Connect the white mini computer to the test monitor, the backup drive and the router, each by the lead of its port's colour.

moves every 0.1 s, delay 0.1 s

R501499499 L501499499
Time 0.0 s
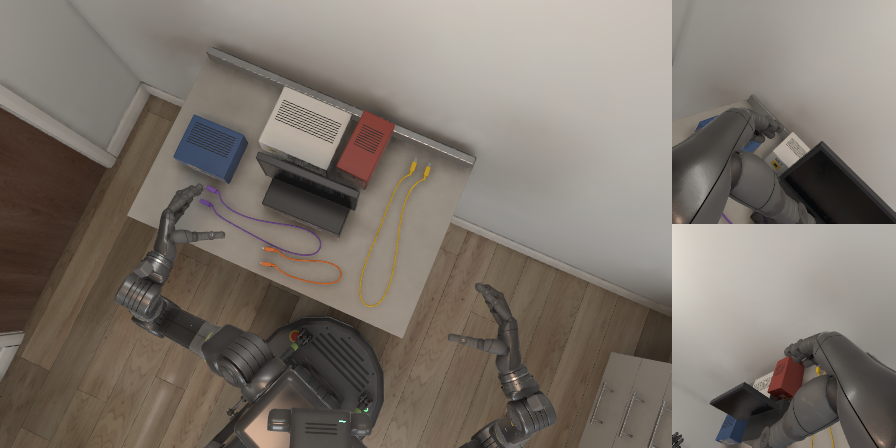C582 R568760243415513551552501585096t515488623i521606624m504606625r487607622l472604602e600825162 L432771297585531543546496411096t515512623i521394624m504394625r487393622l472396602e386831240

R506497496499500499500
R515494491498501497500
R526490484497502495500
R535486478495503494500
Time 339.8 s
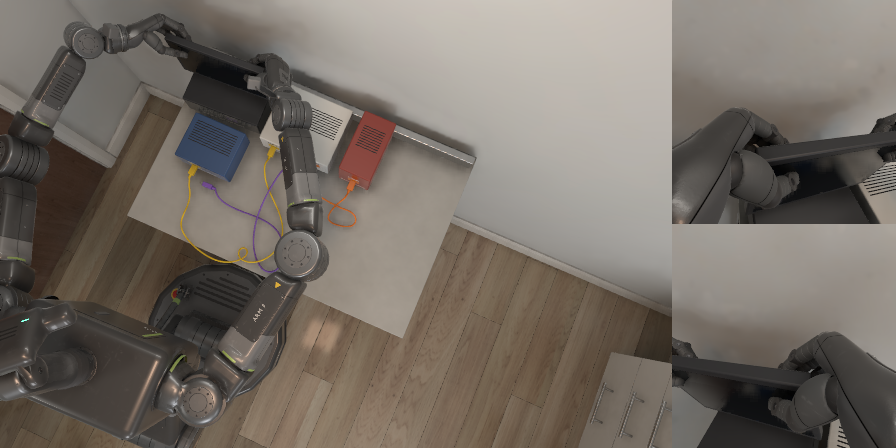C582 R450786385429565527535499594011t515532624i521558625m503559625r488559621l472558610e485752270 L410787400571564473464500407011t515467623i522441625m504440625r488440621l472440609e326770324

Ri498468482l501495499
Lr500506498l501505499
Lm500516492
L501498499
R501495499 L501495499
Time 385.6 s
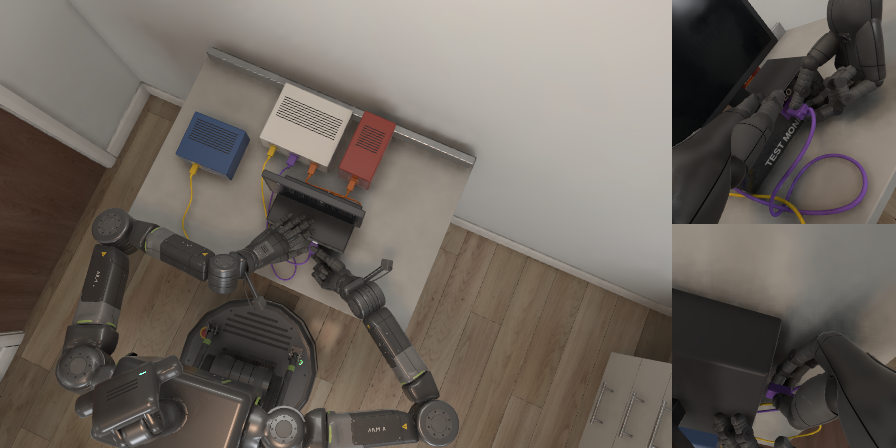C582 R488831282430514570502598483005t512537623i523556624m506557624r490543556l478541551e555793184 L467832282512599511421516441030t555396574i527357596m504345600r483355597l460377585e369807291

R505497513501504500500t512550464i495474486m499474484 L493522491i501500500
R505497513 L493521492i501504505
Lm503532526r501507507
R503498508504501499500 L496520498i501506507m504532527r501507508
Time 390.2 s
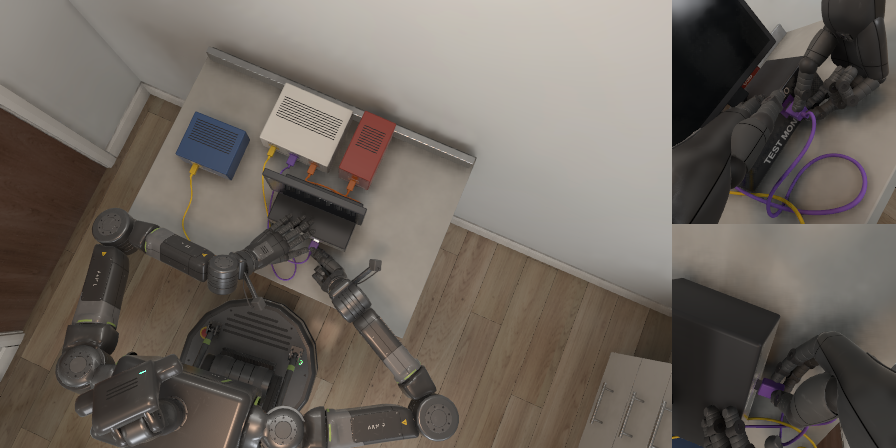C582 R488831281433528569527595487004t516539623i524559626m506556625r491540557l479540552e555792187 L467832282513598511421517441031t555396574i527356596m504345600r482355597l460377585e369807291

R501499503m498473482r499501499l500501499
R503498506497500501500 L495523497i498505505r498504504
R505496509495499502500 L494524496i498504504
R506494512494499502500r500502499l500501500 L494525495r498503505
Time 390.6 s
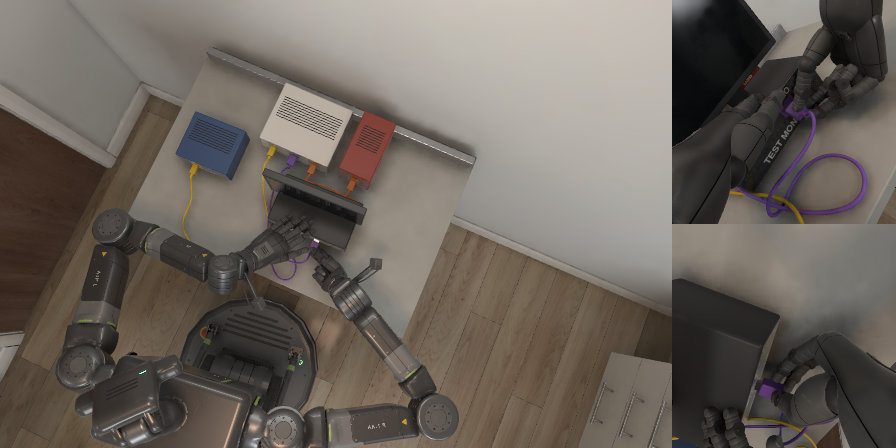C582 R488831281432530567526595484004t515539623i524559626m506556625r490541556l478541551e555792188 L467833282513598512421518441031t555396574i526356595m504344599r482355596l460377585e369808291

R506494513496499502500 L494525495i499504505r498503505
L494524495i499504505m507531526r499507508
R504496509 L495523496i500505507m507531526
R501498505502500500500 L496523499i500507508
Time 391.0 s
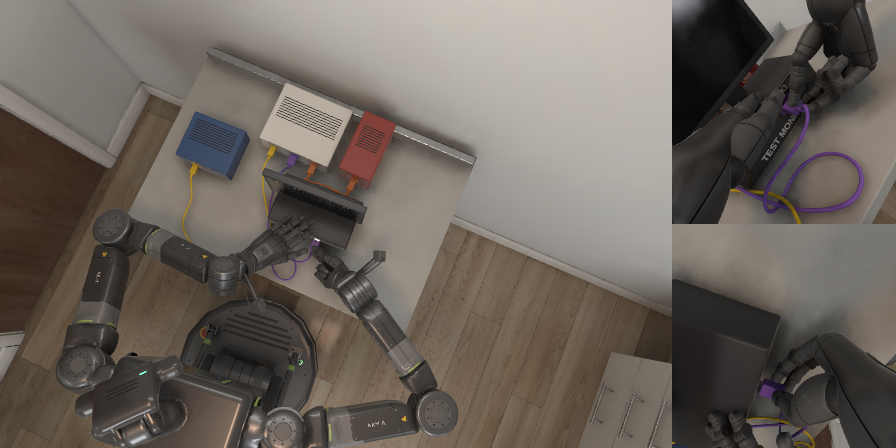C582 R489831282430532564525595480004t515539623i524559626m505556625r490543556l478542551e554792190 L466833281513598511422517440034t555396574i525353592m504342596r482352594l460377585e369808291

R499500502503499499500 L496523501i500508510r499509510
R499500501 Li500510511r499510510
R500500501501499500500 L496523500i500510511r499509509
L496523499i500511511r499510510
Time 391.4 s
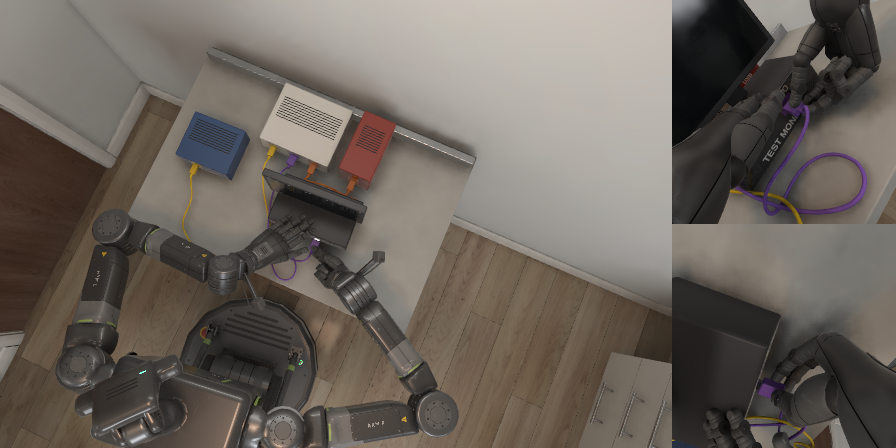C582 R488831282429531564526595482004t516539623i524560626m506556625r490543556l478542551e555792189 L467833282514598512422518441032t555396574i526355595m505343597r482354595l460377585e368808291

Li500511511r499509509
Lm506531525r499509509
L496519498i500511511m506531525r498509510
R500500503 L498512498r498508509
L499505498r498509510
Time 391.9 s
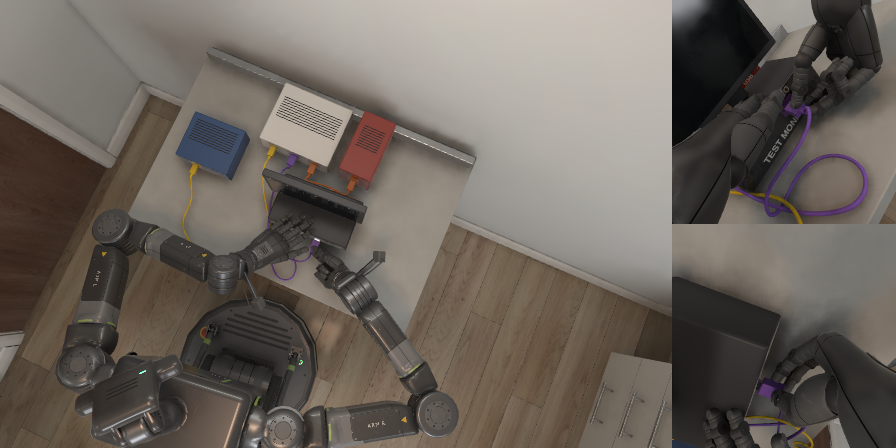C582 R489831282429531563525595482004t515539623i524559626m506556625r490543556l478542551e555792189 L467833282514598512422518441031t555396574i527356596m505345599r483355597l460377585e369807291

R500501503 L499499498i499510510m505530523r498508508
L498495498
L498491498i500505505r499504503
L498487497i500501501m504525517r500501500e509484504
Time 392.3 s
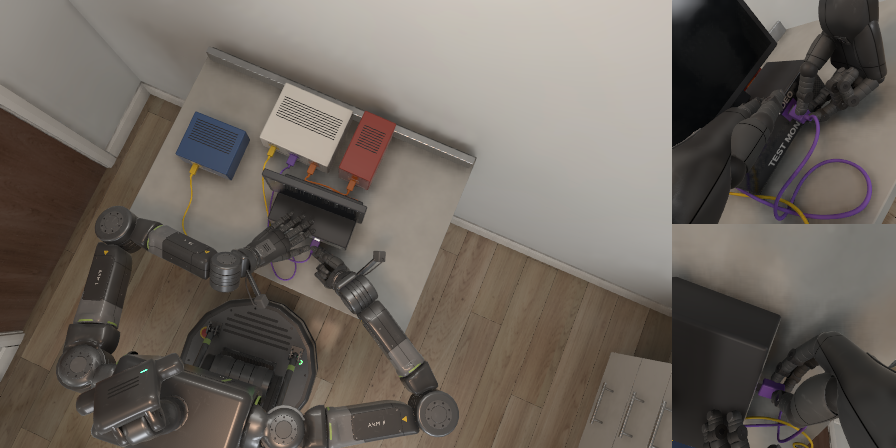C582 R489831282429531563525595482004t515539623i524559626m506556625r490543556l478542551e555792189 L467828282509599508421512440022t555396574i526365605m507353609r481363605l460377585e372804292

Re500496502 L498484498i500496497m502523515r501494494
L497478498497500503500i500493493m501516510r501493493
L496469499499498501500i500494494m501507504r501494494
L494456498501496498500i500495494m498490495
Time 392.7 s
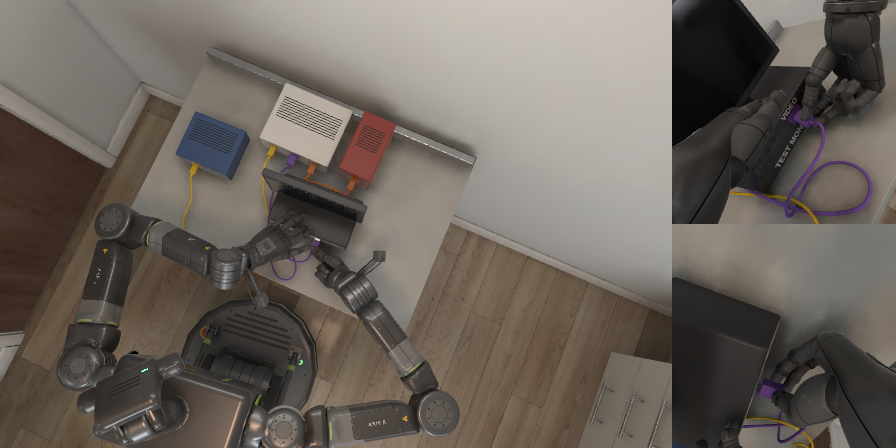C582 R489831282429531563525595482004t515539623i524559626m506556625r490543556l478542551e555791189 L467821281506600505421507440013t555396574i526360601m510375624r482357599l460377585e374797293

L492446497504495496500m495479487
L492441497504493494500m495480486
L494440499504490494500m497488489e507458501
L501443503500487495500m499495494e508444498
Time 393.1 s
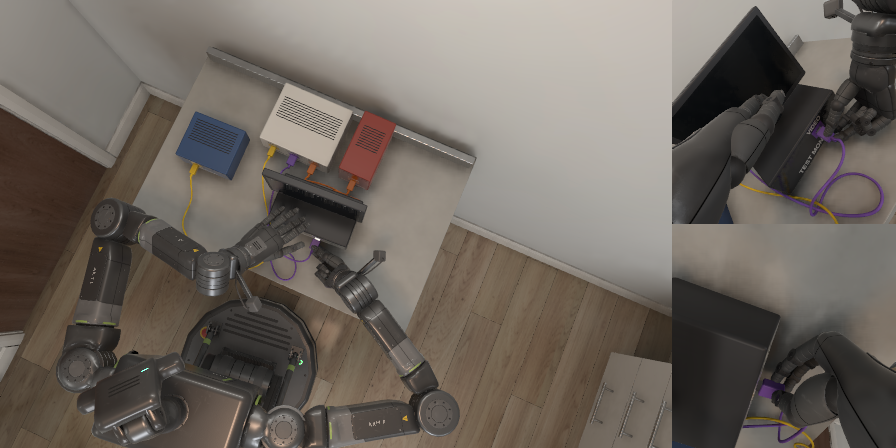C582 R489831282429531563525595482004t515539623i524559626m506556625r490543556l478542551e555791189 L465803281510599509425514435025t555396574i526357597m505355612r482356598l460377585e376789294

L508447506497484497500m500496495e509432493
L514456509494482499500m500495495e511433488
L518464511492481500500e516441484
L521472514490481500500e520454482
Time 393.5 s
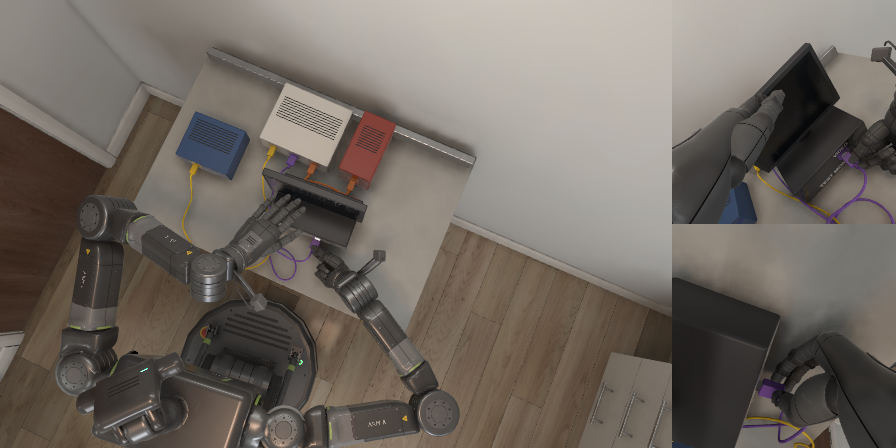C582 R489831282429531563525595482004t515539623i524559626m506556625r490543556l478542551e555790189 L469781284512599508443514419029t555396574i526357597m505347603r482356598l460377585e381760290

L522476517489481500500e524463481
L526479525489483498500e526478484
L530478532489486496500
L530484541491492492500
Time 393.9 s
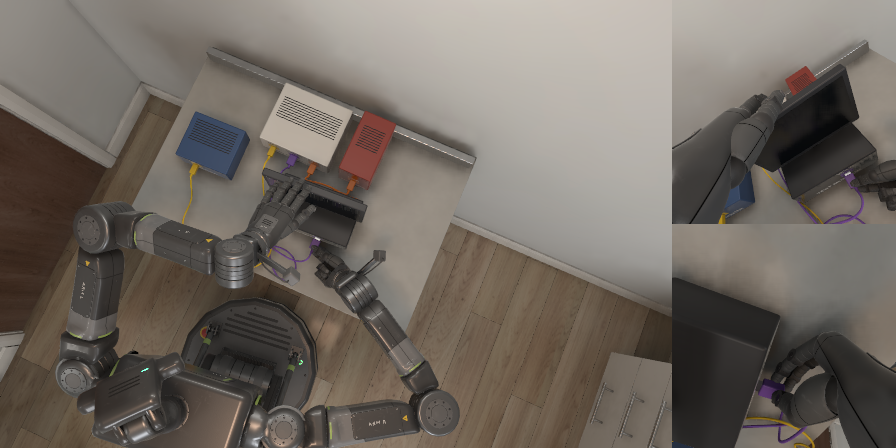C582 R489831282429531563525595482004t515539623i524559626m506556625r490543556l478542551e555791190 L477773289512599498463502407030t555396574i526357597m505346602r482356598l460377585e388750285

L528490546495499489500
L522496544499504488500e506510502
L516499535501505490500e502503501
L509499521501503493500
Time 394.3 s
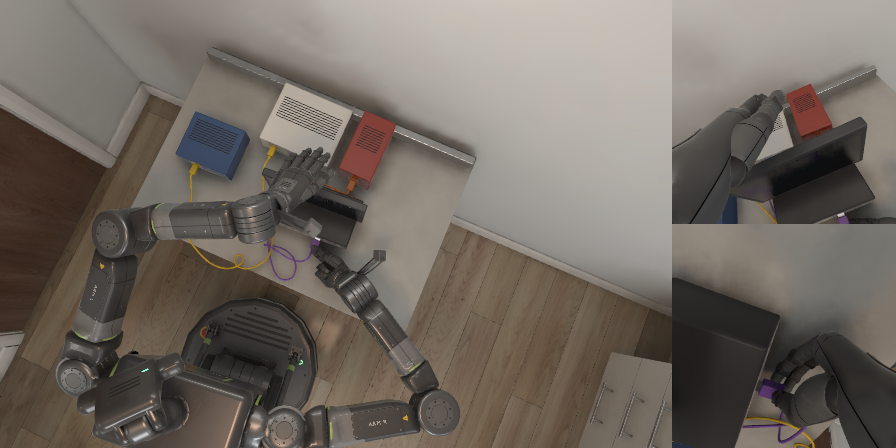C582 R489831282429531563525595482004t515539623i524559626m506556625r490543556l478542551e555791190 L489768305523597489467497406030t555396574i526357597m505346602r482356598l460377585e396752283

L503499509
hold
R499499500
hold
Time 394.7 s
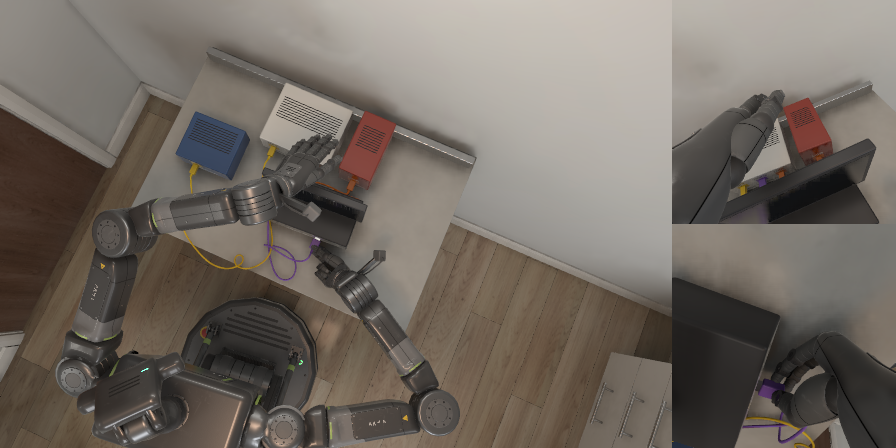C582 R489831282429531563525595482004t515539623i524559626m506556625r490543556l478542551e555791190 L492768311529595489464500407030t555396574i526357597m505346602r482356598l460377585e395752284

hold
hold
L497499499
hold
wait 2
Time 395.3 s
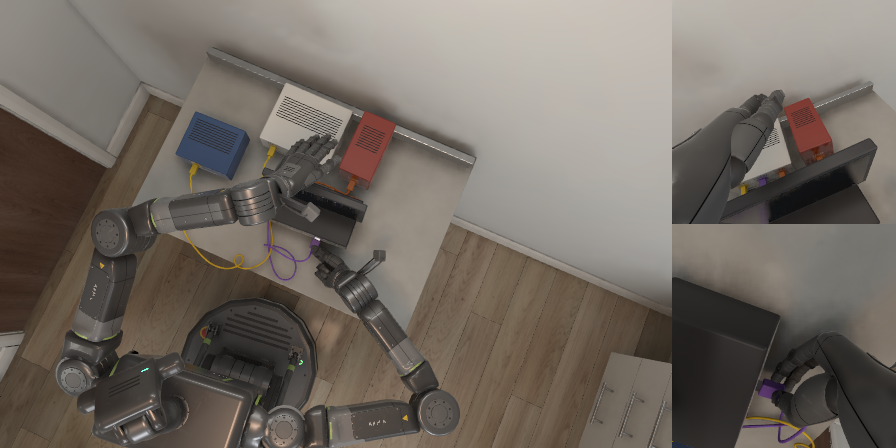C582 R489831282429531563525595482004t515539623i524559626m506556625r490543556l478542551e555791190 L491768311529595489464500407030t555396574i526357597m505346602r482356598l460377585e395752284

Lt501500501i500500501
Lt513510506i499506507m500503503r500500501
Lt523536522i497518517m500511510r501506507l501501502
Lt511565539i496525520m499527518r503515514l504504505
Lt474585543i496530519m499539518r504528519l507510511
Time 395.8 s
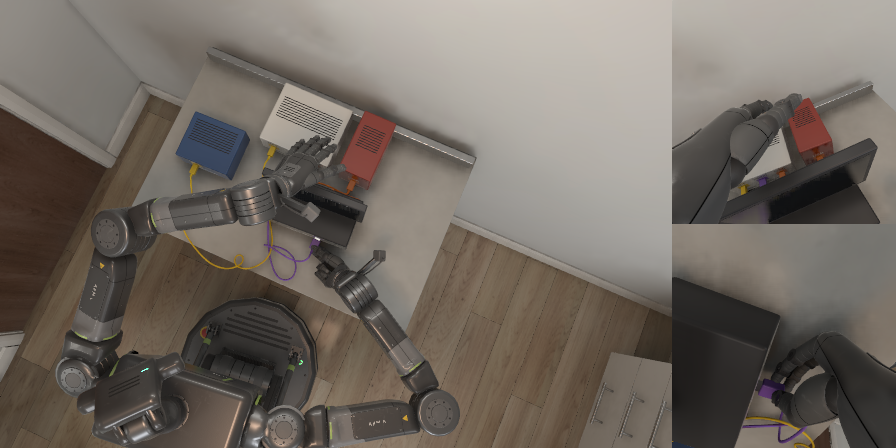C582 R489831282429531563525595482004t515539623i524559626m506556625r490543556l478542551e555791190 L491768311529595489464500407042t574418589i524369609m505355610r483359602l461378586e395752284

Lt444580527m500530511r504528516l510516514
Lt451552508m500518504
Lt474525498r501510503l504508506
Lt488509497
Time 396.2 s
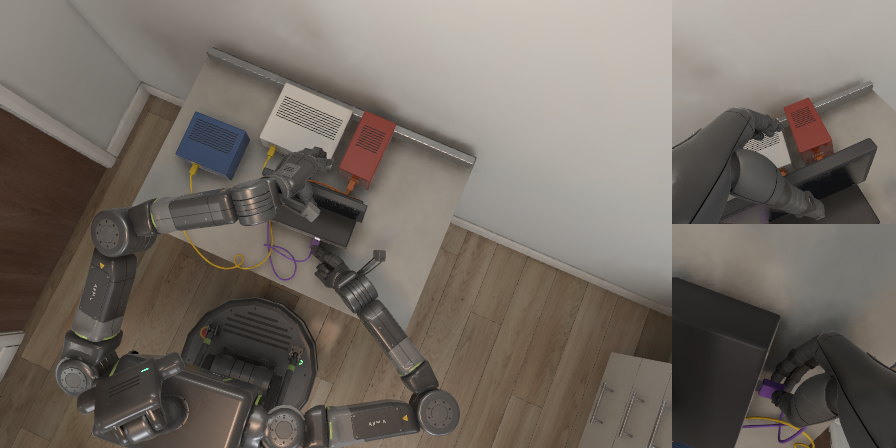C582 R489831282429531563525595482004t515539623i524559626m506556625r490543556l478542551e555791190 L491768311529595489464500407096t522509624i521394624m504393625r488391621l471394601e395752284

L499501500t493495500i500503501m500504500r500506500l501503502
L501507499t496487501i500509501m500509500r500509500l501507504
L503514497t498484501i500511501m500512500r500513500l501508504
L505519496t499487500i500512500m500512500r500513500l501509504
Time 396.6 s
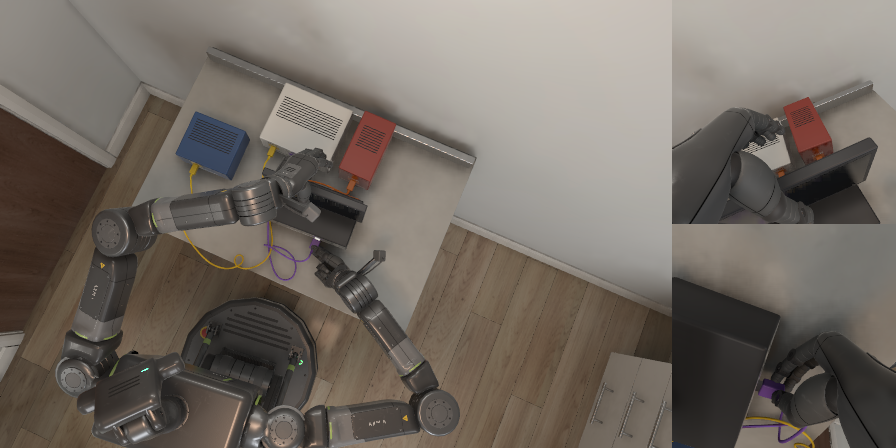C582 R489831282429531563525595482004t515539623i524559626m506556625r490543556l478542551e555791190 L492771311529595489464500407081t515499624i521403626m504402625r488402621l472402606e395754284

L505520496t500488500i500512500m500512500r500513500l501509503
L505520496t500487500i500512500m500512500r500513500l500507503
L505520496t500486500i500512500m500512500r500512500l500510501e503508502
L506520496t500488500i500512500m500512500r500512500l500513501e503507501
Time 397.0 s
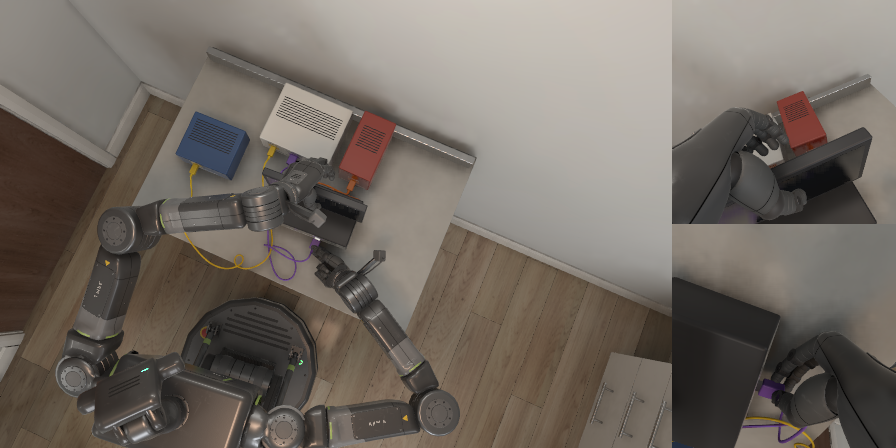C582 R489831282429531563525595482004t515539623i524559626m506556625r490543556l478542551e555791190 L495779309529595489464500407049t515483624i521419625m504418625r488419621l472413610e396757286

L506520496t500492500i500512500m500512500r500512500l500511500e502503500
L505518496t500498500i500505500m500507500r500505500l500510500e501499499
L503516497t500498500i500505500m500505500r500504500l500503500e501494498
L502510498t501496499i500504499m500501499l500504500
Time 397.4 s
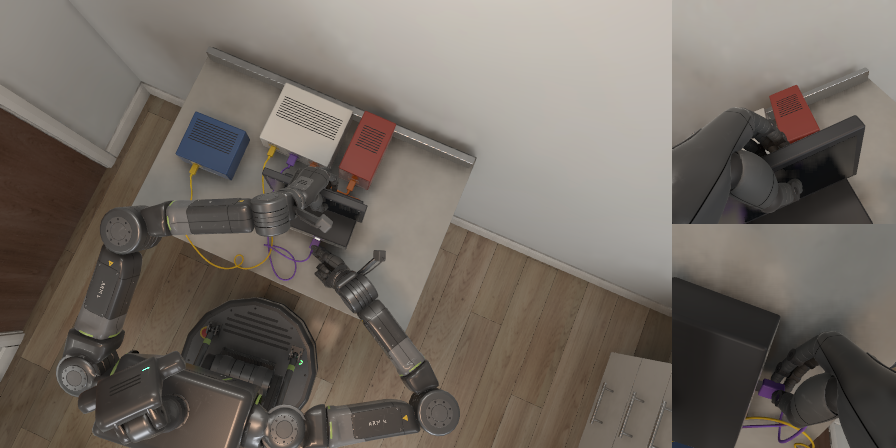C582 R489831282429531563525595482004t515539623i524559626m506556625r490543556l478542551e555791190 L497787308529595489464500407032t515476625i521429626m504429625r488429621l472426610e396757285

L500503499t502481494i500511497m500505498
Lt500495499i500503500m500502500
Lt501489497i500506499m500504500r500503500l500504500
Lt499508502i500495501m500499501r500500501l500501500
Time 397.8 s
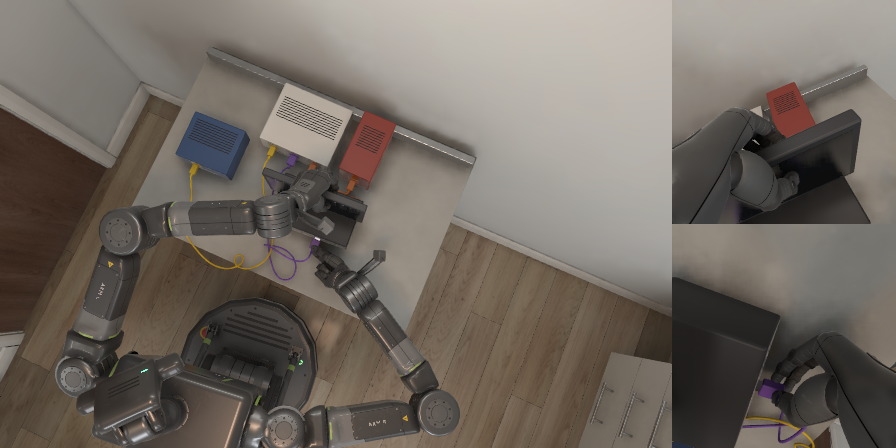C582 R489831282429531563525595482004t515539623i524559626m506556625r490543556l478542551e555790190 L498788308529595489464500407018t516467623i521437624m504433625r488432621l472429610e396757285

Lt499509502i500495501r500499500
Lt499510502i500495501r500499500
Lt500503500
hold
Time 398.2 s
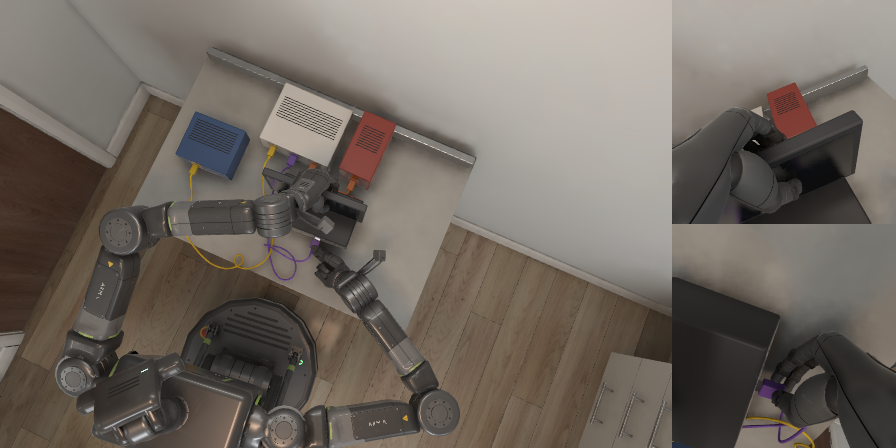C582 R489831282429531563525595482004t515539623i524559626m506556625r490543556l478542551e555790190 L498788308529595489464500407030t515476625i521432625m504432625r488431622l472430610e396757285

L498501499t500498500
L498503499
L499504500t500499500
L499504500
L499505499
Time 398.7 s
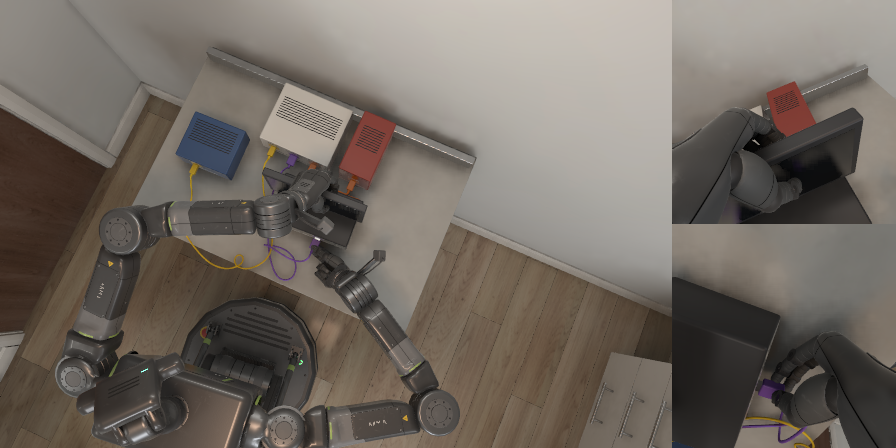C582 R489831282429531563525595482004t515539623i524559626m506556625r490543556l478542551e555790190 L498789308529595489464500407028t515475624i521431625m504432625r488431622l472430610e396758286

L498505499
L499505499
L499504499
L499505499
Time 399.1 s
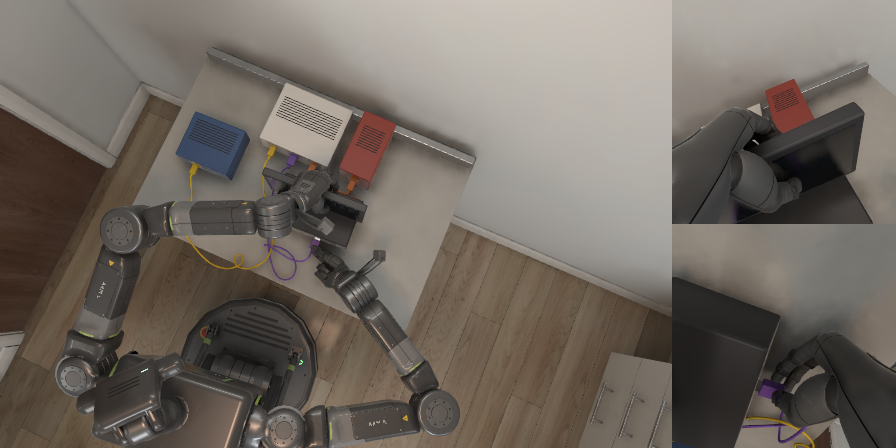C582 R489831282429531563525595482004t515539623i524559626m506556625r490543556l478542551e555790190 L498792308529595489464500407028t515474624i521431625m504432625r488431622l472430610e396759286

L498505499
L498506499
L499508499
L499508499
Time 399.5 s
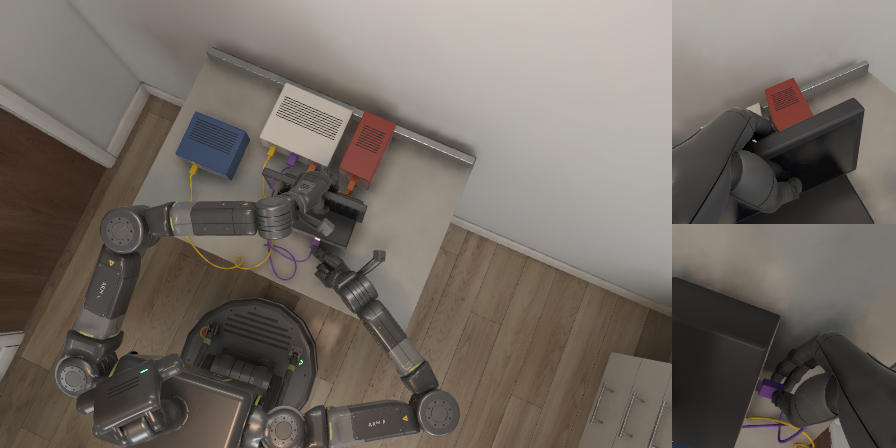C582 R489831282429531563525595482004t515539623i524559626m506556625r490543556l478542551e555790190 L497792308528596490464501407028t515474624i521431625m504432625r488431622l472430610e396759286

R499499500 L499499500500500500500
L499498499499500499500
hold
L499499499
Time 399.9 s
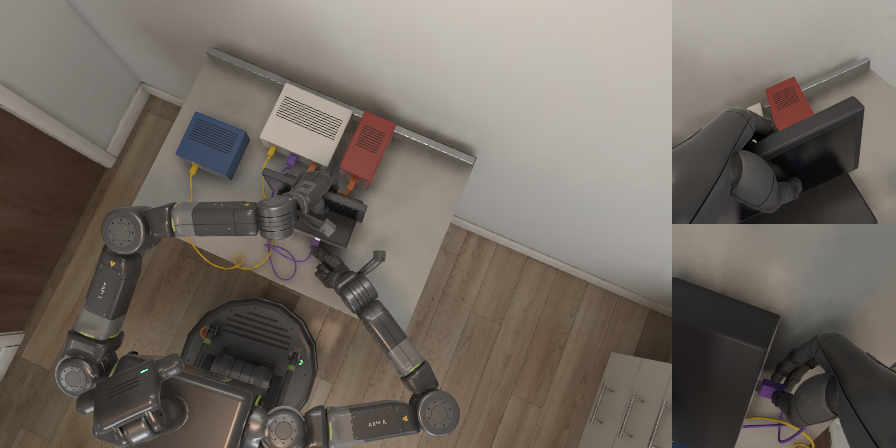C582 R489831282429531563525595482004t515539623i524559626m506556625r490543556l478542551e555790189 L497792308527596490464500407028t515474624i521431625m504432625r488431622l472430610e396759286

hold
hold
L499500499499500499500t500498500i500503500m500503500r500503500l500503500
Lt500496500i500505500m500505500r500505500l500505500
Lt500496500i500505500m500505500r500505500l500505500
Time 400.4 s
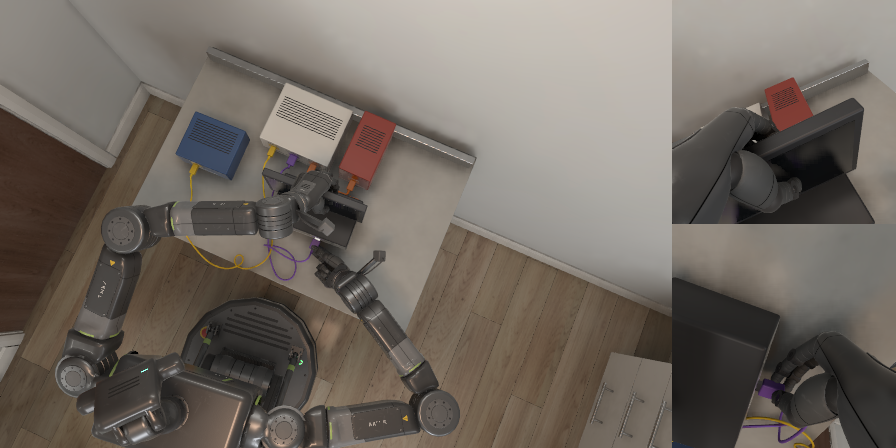C582 R489831282429531563525595482004t515539623i524559626m506556625r490543556l478542551e555790189 L498792308527596489464500407025t515473624i521433625m504433625r488433622l472431610e396759286

Lt500496500i500505500m500505500r500505500l501506500
Lt500496500i500505500m500505500r500505500l501506500
Li500505500m500505500r500505500l500506500
Lt501491498i500505499m500503499
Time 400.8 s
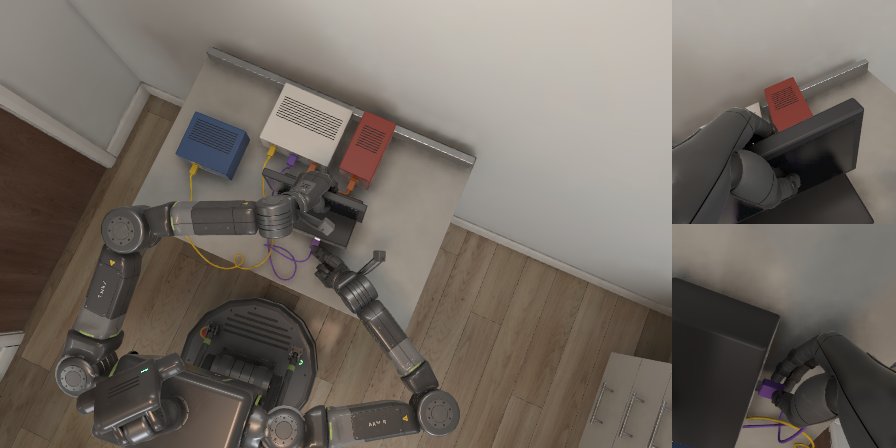C582 R489831282429531563525595482004t515539623i524559626m506556625r490543556l478542551e555790189 L498792308528596489464500407016t515469624i521439626m504439626r488439622l472439610e396759286

Lt504469486i499516493m500508496r500505498l501503499
Lt507452470i498526487m501513493r501508497l501503499
Lt509448464i498529484m501515492r501509496l501504499
Lt509448464i498531484m501517492
hold
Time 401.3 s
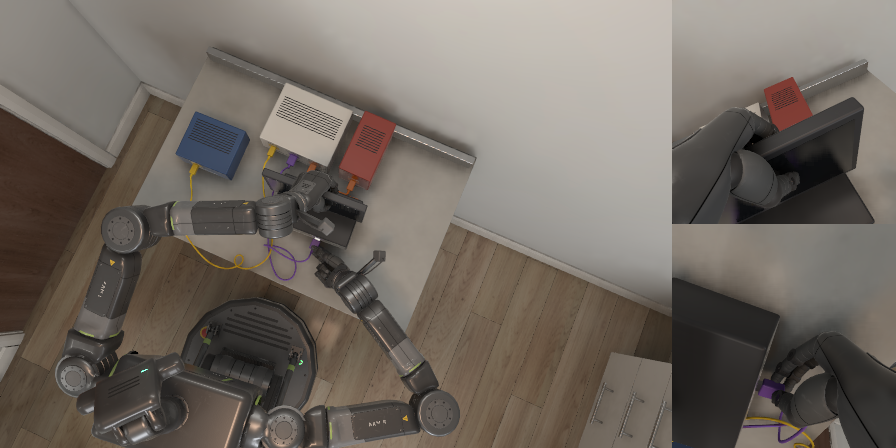C582 R489831282429531563525595482004t515539623i524559626m506556625r490543556l478542551e555790189 L497792308527596489463500407011t516467624i522441625m504440625r488440622l472441609e396760286

L499500499499499498500l501504499
L499501498498499499500i498531483
L499503497
L500505497497499500500
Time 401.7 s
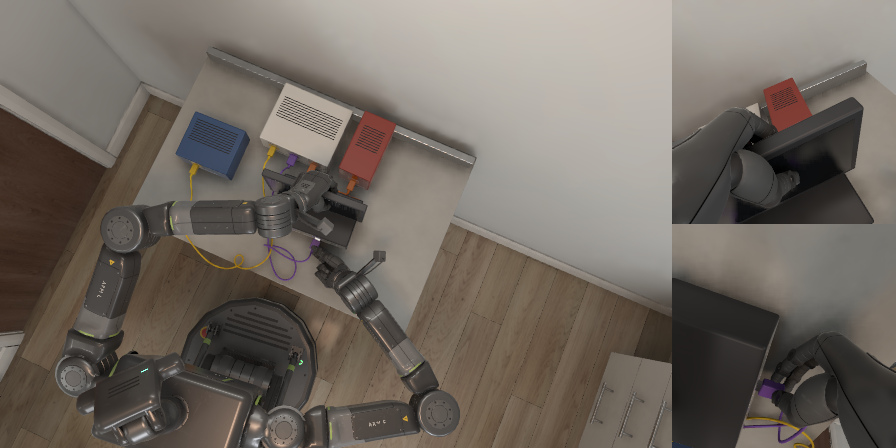C582 R489831282429531563525595482004t515539623i524559626m506556625r490543556l478542551e555790189 L497792308528595489463500407011t516467624i521440625m505440625r487441622l472441610e396760286

L500507496
L500508495496499500500
L500510494
hold
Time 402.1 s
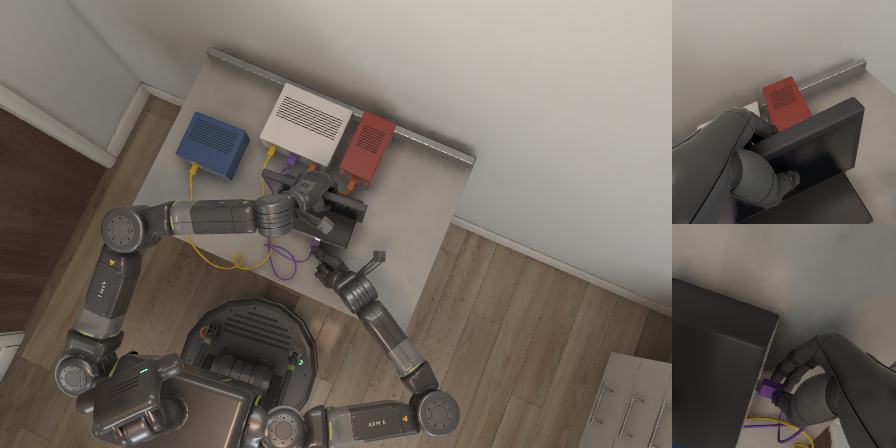C582 R489831282429531563525595482004t515539623i524559626m506556625r490543556l478542551e555790189 L497792308528595487463498407011t516466624i522441625m505440625r488441622l472441609e396760286

hold
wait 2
L500510495497499499500
hold
hold
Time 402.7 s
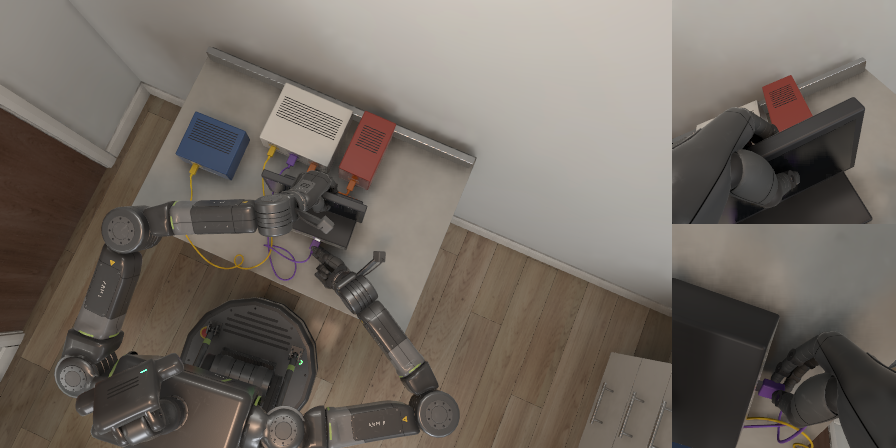C582 R489831282429531563525595482004t514539623i524559626m506556625r490543556l478542551e555790189 L497792308528595487463498407011t516466624i522440625m505440625r488441621l473441609e396760286

R500498502498497501500 L501511495497499500500
R502497503495494502500 L501512494496499500500
R503497504494492502500 L501514494
R503496504494492502500 L501515494496499500500
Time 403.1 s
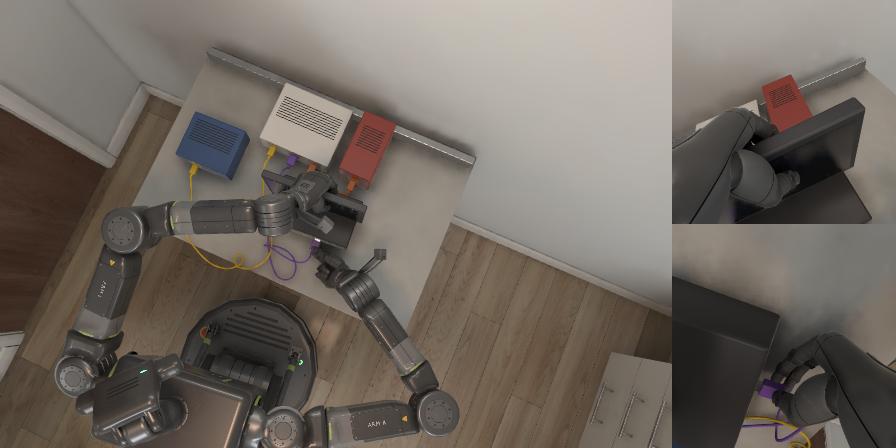C582 R489831282426532558525595479003t514540623i524559626m506556625r490543556l478542551e554790191 L497792307528595486463497407011t516466624i522440625m505440625r488441621l473442609e396761286

R501497503496494502500
R500497503
Lt508448463r501507497
L501515494
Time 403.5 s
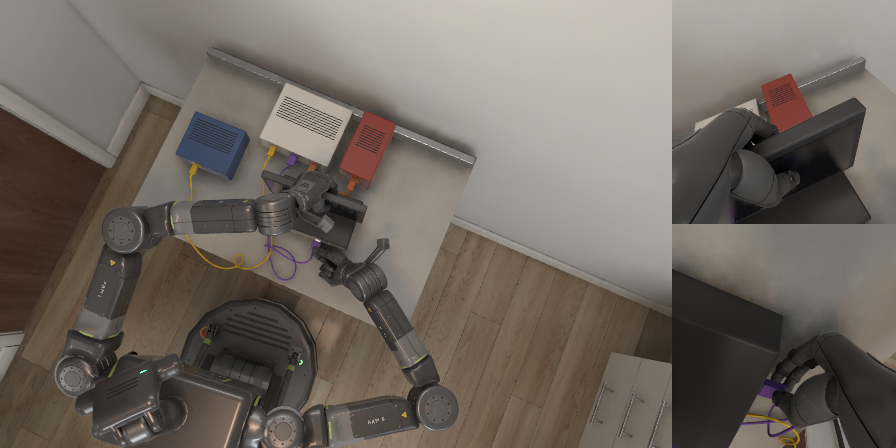C582 R490831282421534551524594476003t514540623i524559626m506556625r490543556l478542551e554790193 L497793307528595485463496407011t516467624i522441625m505440625r488441621l473442609e396761286

hold
L501515494
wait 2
R501498507 L501516492496500501500
R503497511500501500500 L500517490495501501500
R504496515 L500518489495501501500
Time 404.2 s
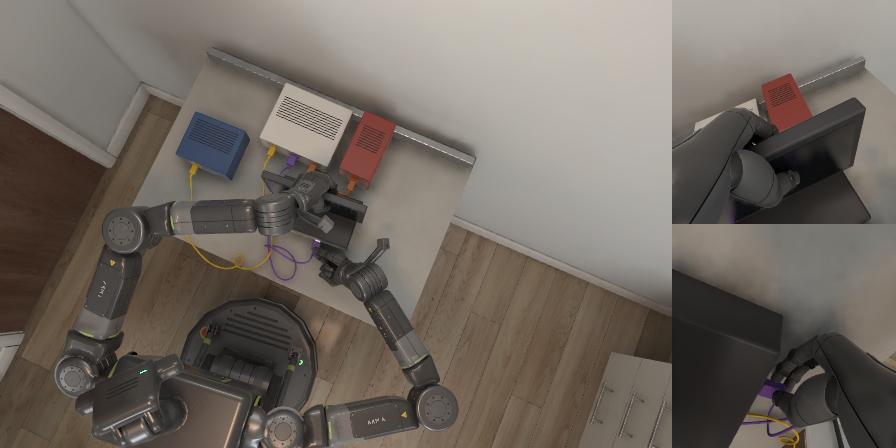C582 R490831281421534551524594476003t514540623i524559626m506557625r490543556l478542551e554791193 L497793307527595485463496407011t516466624i522440625m505440625r488440621l473442609e396761286

R505494517 L500518487494501501500
R505493517502502500500 L500519486
R504494515502502500500 Lt508450464r500507498
R504494514
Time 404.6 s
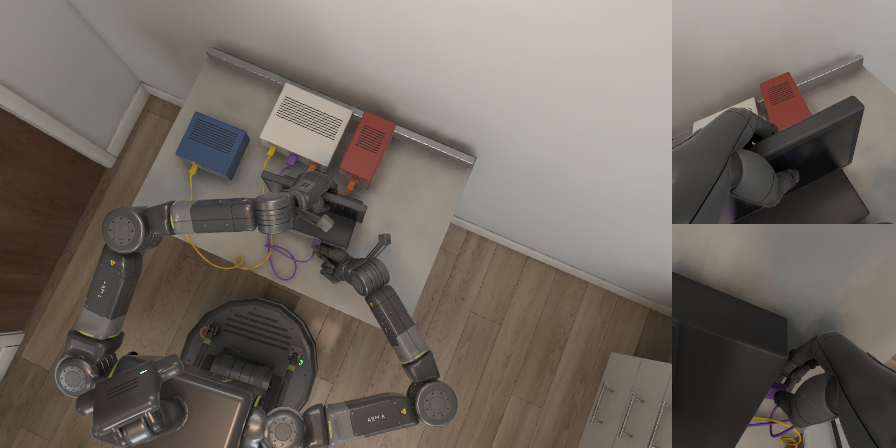C582 R490831283421535550524593473003t512540622i524559626m505557625r490543556l478542551e554791195 L497793307527595484462495407011t516464623i522438626m505438625r488439621l473440610e396761286

R504494513
R502496509504501499500 L502518490496500501500
R501497504504499499500 L502517493497499500500
R499498501504498500500 L503516495498499500500
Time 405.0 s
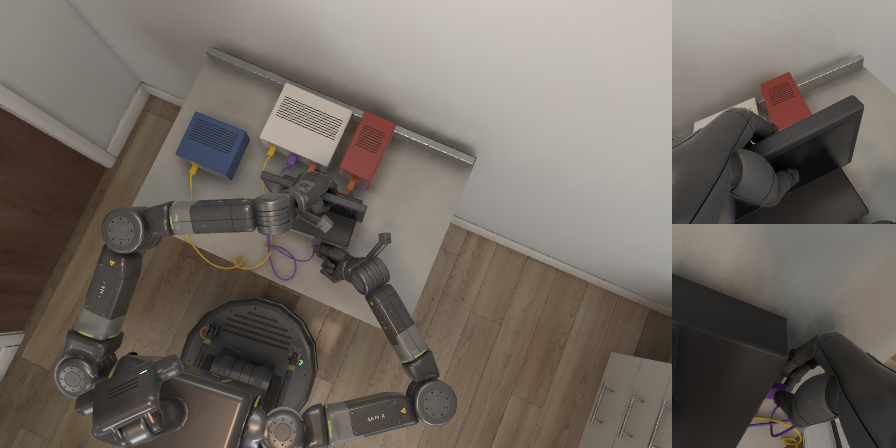C582 R491831283421535550525593474003t512540622i524559626m505557625r490543556l478542551e554791195 L497793307527595484463495407011t517464623i522438626m505438625r487439622l473440610e396761286

R498499499503498500500 L502514495498498499500
R498499499 L502514496
hold
R498499500501499500500
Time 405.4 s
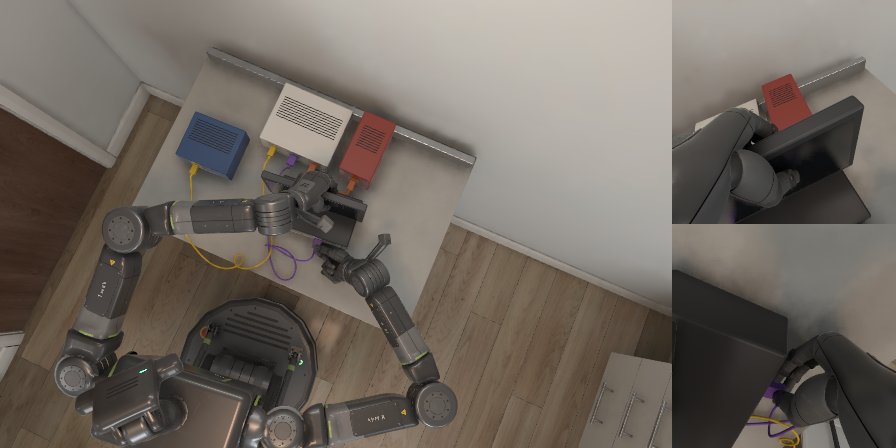C582 R491831283420534549525594477003t514540623i524559626m506557625r490543556l478542551e554791194 L497793307528595485463496407011t516466623i522440625m505440625r487440621l473441609e396761286

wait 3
R498500501
hold
R499500501
hold
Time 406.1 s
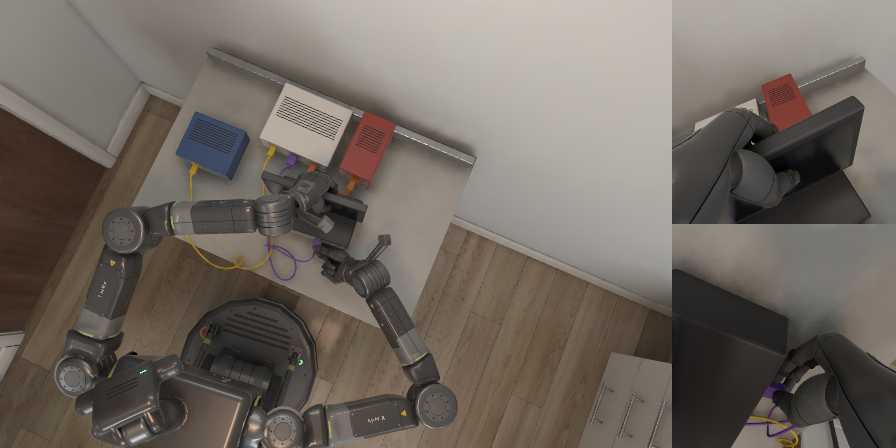C582 R491831282420534549525594477003t514540623i524559626m506557625r490543556l478542551e554791194 L497793307528595485464496407011t516466623i522440625m505440625r487440621l473442609e397761286

hold
hold
R499500501 L501514497
hold
R498500500
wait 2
R498501500 L500514499
R498501499 L500514500
R497501498 L500514501
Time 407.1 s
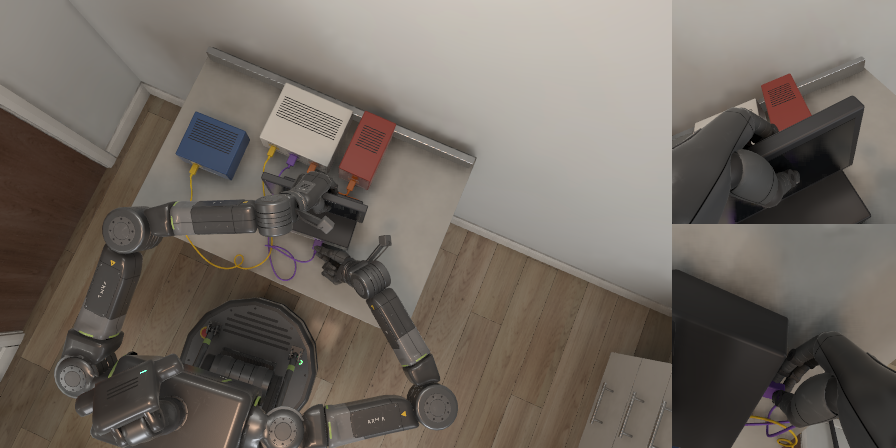C582 R491831282420533549525594478003t514540623i524559626m506557625r490543556l478542551e554791193 L497793307528595485463496407011t517466623i522440625m505440625r487440621l473442609e396761286

L499514502r501507497
hold
hold
hold
hold
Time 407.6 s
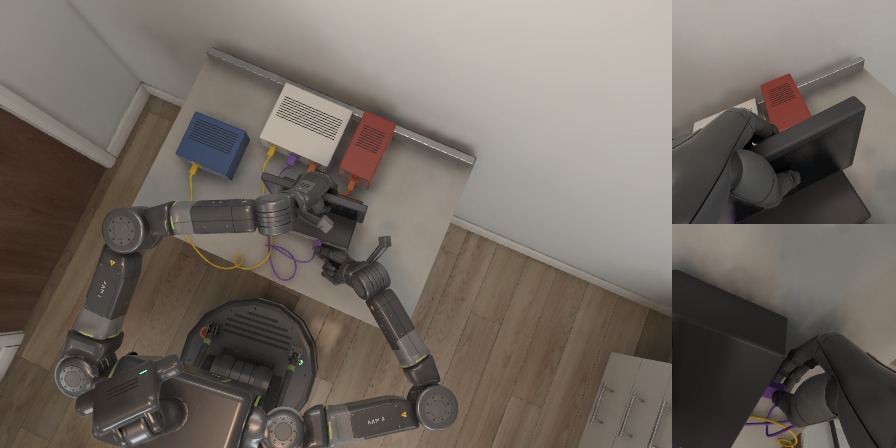C582 R491831282420533549525594478003t514540623i524559626m506557625r490543556l478542551e554791193 L497793307528595485463496407011t517467624i522441625m505441625r488441621l473443609e396761287

hold
R499500500t509546468i494471485m498474484r500500501l500499500
R500500501t505527486i497484493m499487492r500499504l501498503
R500500502500500500500t501500499i499500498m500503498r500498508l501498506
Rt501489501i500506499m500508500r500499506l501498507
Rt501488502i499506500m501509501
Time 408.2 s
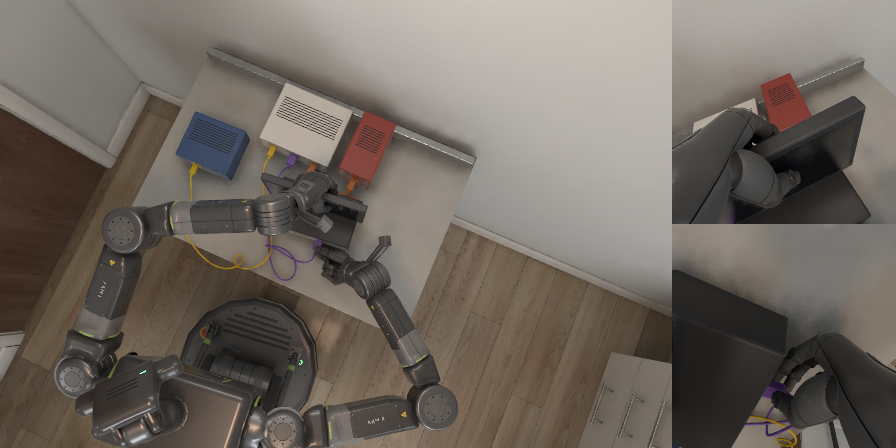C582 R491831282420533549525594478010t515536623i524562625m506560624r490541563l479539557e554791193 L497793307528595485463496407011t517467624i522441625m505441625r488441621l473443609e396761287

R501500500t501489502i499505500m501508502r500500502
R508498494t500497501i500502500m500503501r500500502l500500501
R515494487499500498500i500499500m500499500l500500501
R516480477498500494500i500499500r500499501
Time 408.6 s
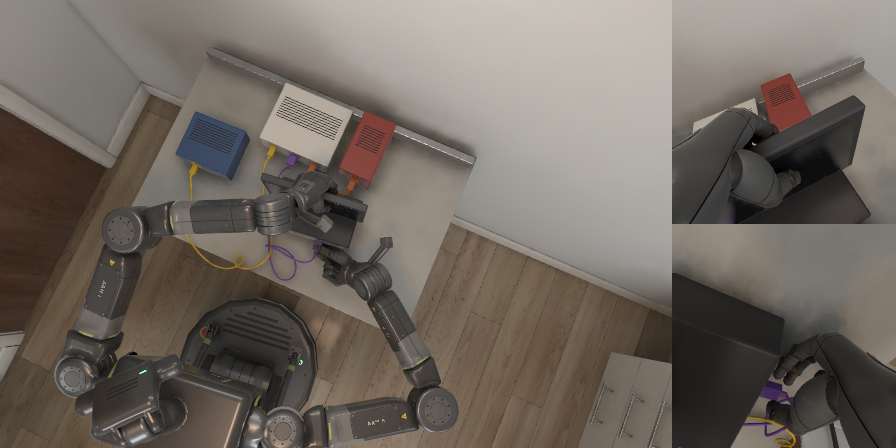C582 R493830281420534549526594478025t515527625i524566625m506567626r490541565l479539559e554791192 L497793307529595485463496407011t517467624i522441625m505441625r488441620l473443609e396761287

R510466469497500490500t500501500r500499501
R505456465496500488500
R502454465495500487500
R502453465495499486500
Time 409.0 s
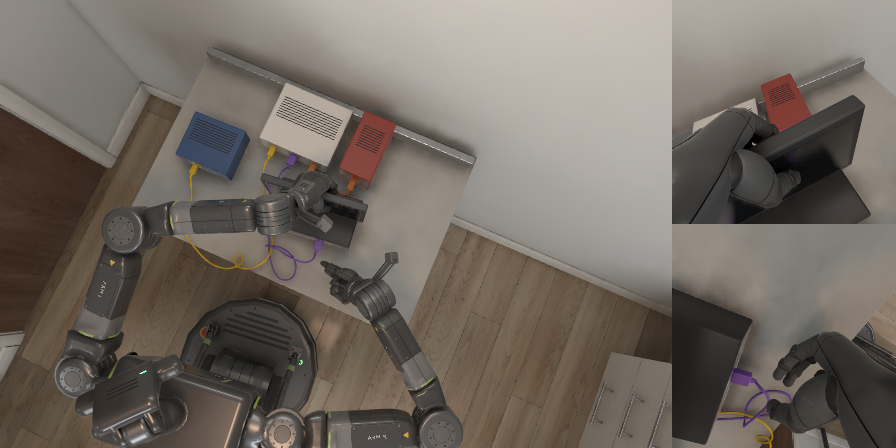C582 R497815266426548548539588473022t515528625i524565625m506565625r490540566l479539560e555784182 L497793307529595485463496407011t517467624i522440625m505441624r488442620l473443609e396761287

R501453465495499486500
R501455466495500486500e500482500
R501457468495500487500
R501464474496500489500
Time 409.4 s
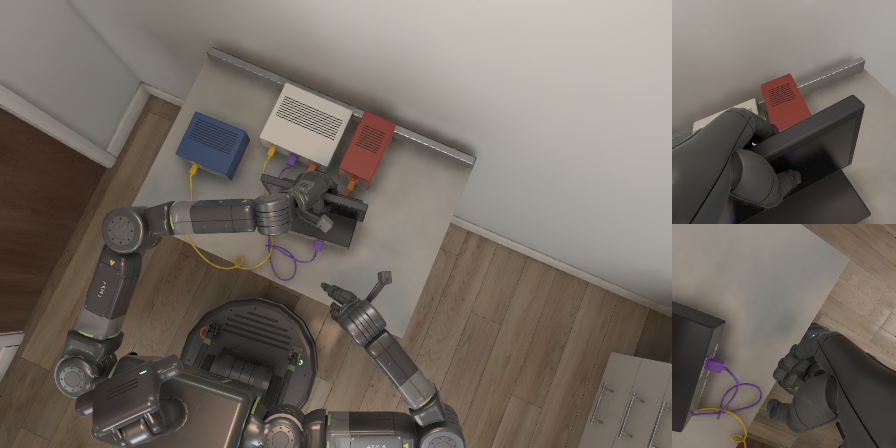C582 R498798252437563545555577468022t515528625i524565625m506565625r490540566l479539560e555777181 L497793307529595485464496407011t517467624i522440625m505441624r488442620l473443609e396761287

R501473481496499492500
R500486490
hold
R499499501
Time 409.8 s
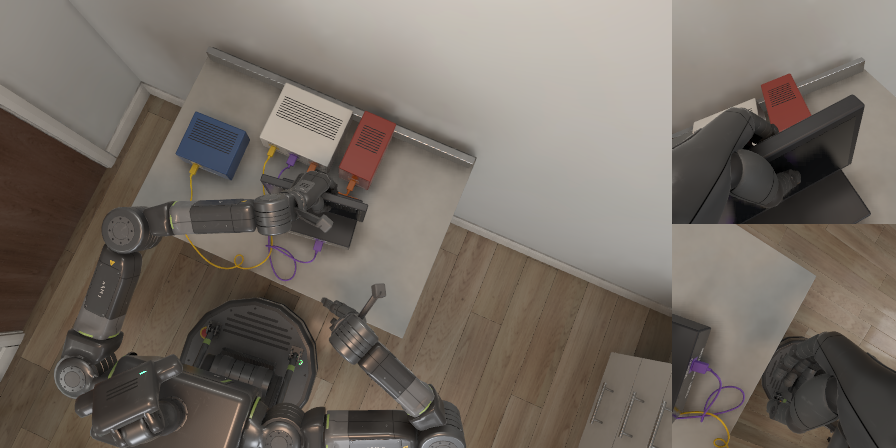C582 R499792247441569542560572466022t515528625i524565625m506565625r490540566l479539560e555775183 L497793307529594485464496407011t517467624i522440625m505441624r488442620l473444609e396761287

R499499502500500500500
hold
R500500502
L500512501
L499509500499500500500
L499506500499500499500
L499504499
